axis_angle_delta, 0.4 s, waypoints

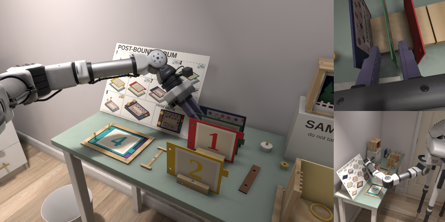R 753 -219 106, -13 -70 -70, -98 17 1, 27. Base. Camera 131 -333 468, 83 29 -48, 34 -94 1

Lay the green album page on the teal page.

position: 0.0 -0.4 -0.3; rotation: -0.17 0.09 0.98 0.4; gripper: 0.0
base: 0.0 0.0 0.0
